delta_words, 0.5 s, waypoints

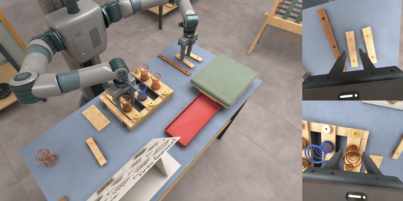R -147 806 550, 0 100 0, -71 0 -70, 74. L 212 862 973, 0 100 0, 76 0 65, 50. Base. Camera 1771, -2 82 58, 100 2 0

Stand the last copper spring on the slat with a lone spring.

R left 21 up 127 near 15 tipaway 0 open 4 L right 0 cw 1 B501500500
